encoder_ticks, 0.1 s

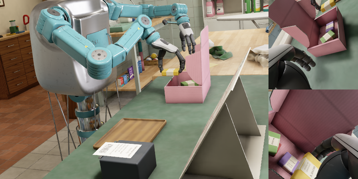R joints 61 21 -63 112 28 -100 65, 484 -57 135, -1 0 -100, 100 4 -1, 66, tips 16 7 125, 21 87 125, 4 88 125. L joints 63 69 -60 107 91 -57 -19, 470 282 143, 0 0 -100, -62 79 0, 73, tips 15 -3 125, 21 -91 125, 4 -91 125. Torso joints 349. Base. Camera 933 -1423 501, -40 87 -29, 92 38 -13
2745,2292,1336,3326,2366,914,2786,66,16,7,125,21,87,125,4,88,125,2769,2827,1362,3270,3078,1395,1828,73,15,-3,125,21,-91,125,4,-91,125,349,0,0,2048

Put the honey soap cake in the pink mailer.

2750,2240,1320,3198,2341,993,2754,51,18,34,122,20,68,124,4,81,124,2769,2827,1361,3271,3078,1395,1829,73,15,-3,125,21,-91,125,4,-91,125,349,0,0,2048
